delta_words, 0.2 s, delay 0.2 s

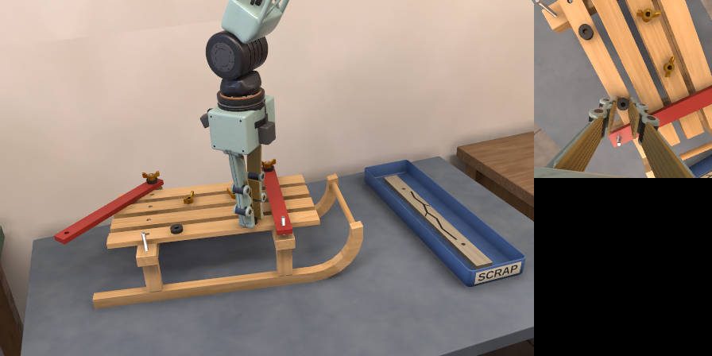R -66 592 963, 0 100 0, 46 0 89, 24. Base. Camera 764, -3 47 88, 100 5 0

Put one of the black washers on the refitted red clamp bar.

R right 7 up 30 near 3 tipaway 0 close 24 B500500500
